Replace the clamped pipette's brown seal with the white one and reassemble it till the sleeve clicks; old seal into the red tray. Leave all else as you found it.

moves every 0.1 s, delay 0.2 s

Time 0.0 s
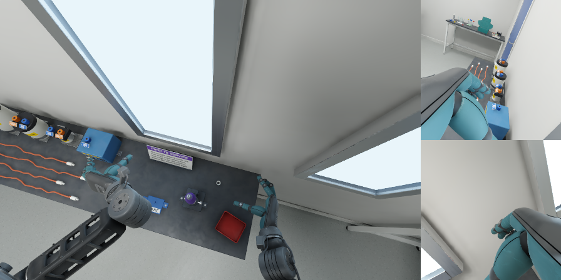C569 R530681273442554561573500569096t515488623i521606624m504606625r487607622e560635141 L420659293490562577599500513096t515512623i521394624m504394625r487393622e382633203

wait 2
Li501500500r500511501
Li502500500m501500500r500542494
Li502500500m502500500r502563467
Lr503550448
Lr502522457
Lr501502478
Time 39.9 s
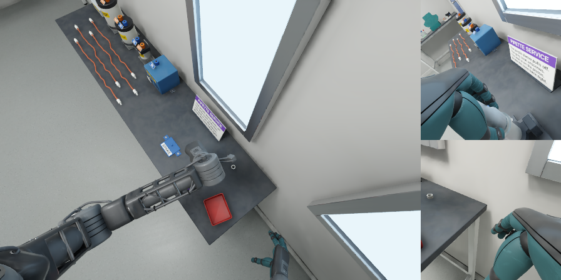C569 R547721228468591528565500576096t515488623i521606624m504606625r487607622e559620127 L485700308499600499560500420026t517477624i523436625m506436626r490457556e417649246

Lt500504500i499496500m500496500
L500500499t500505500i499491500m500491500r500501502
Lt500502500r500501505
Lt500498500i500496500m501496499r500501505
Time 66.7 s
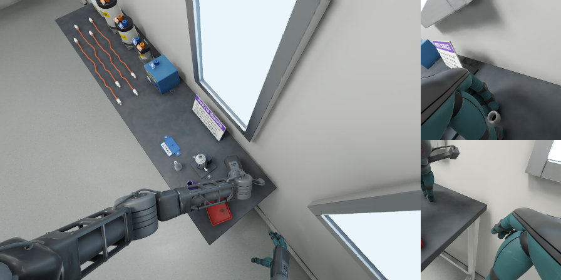C569 R547720228468591528565500576096t515488623i521606624m504606625r487607622e559620127 L520736306499600503520503402023t515475625i524436625m506437626r490460566e451644254

Li500505500m500506500
Lt500494500i500505500m500506500
L499501500500500500500t500496499i499501500m500502499
Lt501490497i499503499m499503498r500500499
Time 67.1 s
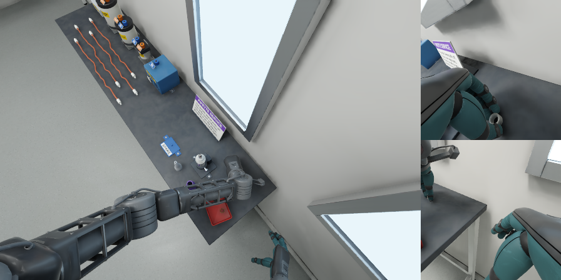C569 R547720228468591528565500576096t515488623i521606624m504606625r487607622e559620127 L520736306499600502520503402014t515471625i524442626m507444626r490460566e450644254

Lt501484495i498505497m499505496r500500497
Lt501484495i499507497m499506496
Lt501484495i499509497m500507497r500500497
Lt500487496i499508497m500505498r500500497
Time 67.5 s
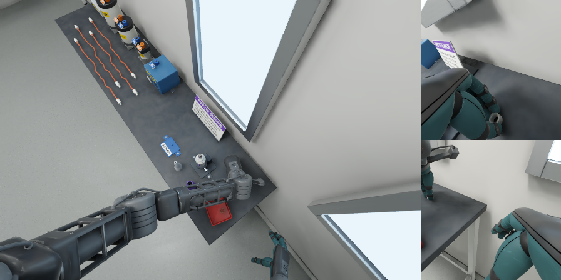C569 R547720228468591528565500576096t515488623i521606624m504606625r487607622e559620127 L520736306499600502520502402012t516469624i524441625m506444625r490459564e450644254

Lt500490498i498507498
Lm500505498r500500497
Lt500490497
L500494500t500487496i499508497r500499497e495499504
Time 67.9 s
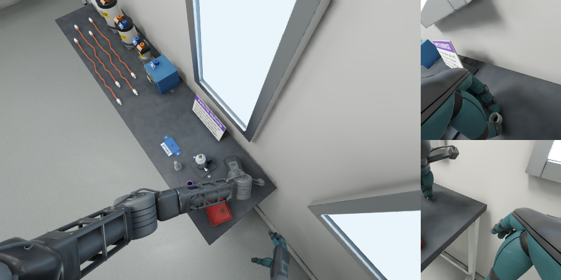C569 R547720228468591528565500576096t515488623i521606624m504606625r487607622e559620127 L520736306499600502520503402011t515469624i524441625m506444625r490459560e450644254

L499482500t500488497i499507498e487498511
L496469501t500489497r500499498e477499513
L490460501r500499499e470501510
L485454501t501488497e467501508
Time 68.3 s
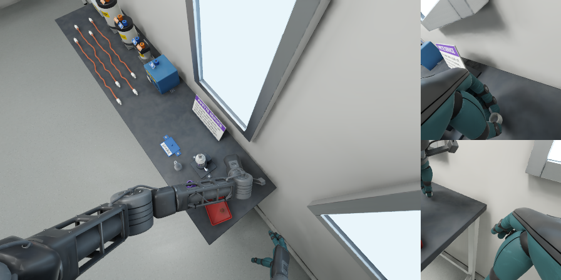C569 R547720228468591528565500576096t515488623i521606624m504606625r487607622e559620127 L520731306499600503521503402012t515469625i524441626m506444625r490458557e448644256

L484452501t501486496i498508497m500506498r500499499e468499508
L483452501t501485495i498509497m500506497e470498508
L481453501e472499504
L477455502e472498501
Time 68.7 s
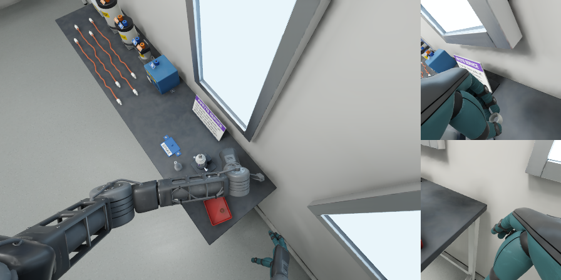C569 R547721228468591528565500576096t515488623i521606624m504606625r487607622e559620127 L514711306500600503521503402011t515469625i524441626m506444626r490457556e434644260

L473457502e471496503
L469462502
L466469502
L462481502
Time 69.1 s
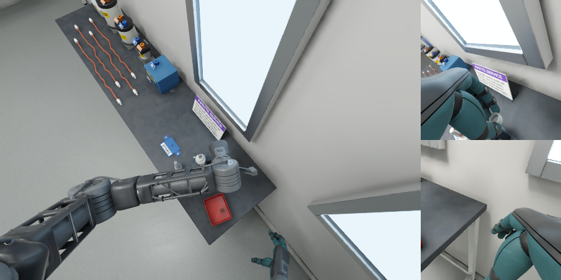C569 R547721228468591528565500576096t515488623i521606624m504606625r487607622e559620127 L504692307500600502520502402011t515469624i524441626m507444625r490457556e422643262

L458495503
L465502502e466490497
L483502501t501490497i499507497m499504498
L497500501501500500500
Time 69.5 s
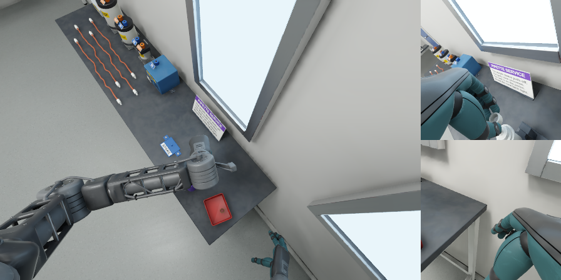C569 R547721228468591527565500576096t515488623i521606624m504606625r487607622e559620127 L486686308499600502521502402011t515469624i524441626m507444625r490457556e403639261

Li499507498
Lt501489497m500504499
L499505500
L498512501
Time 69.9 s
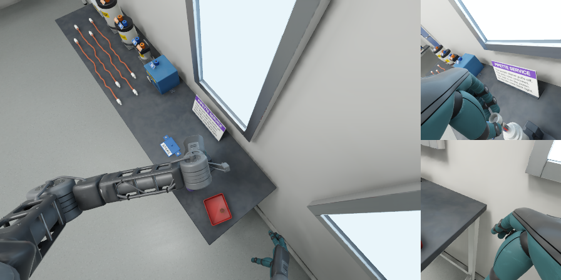C569 R547721228468591528565500576096t515488623i521606624m504606625r487607622e559620127 L485686308500600503520503402012t515469624i524441625m506444625r490457556e402638261

L497514501
L498510500
L500507500
L501506500
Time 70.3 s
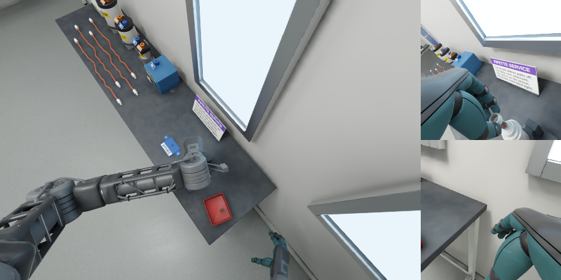C569 R547721228468591528565500576096t515488623i521606624m504606625r487607622e559620127 L484690308499600503521503402012t515469624i524441626m506444626r490457556e401639260

L500506500
Lt501487496i498508497m500505497
Lt502485496m500505497
Li498508497
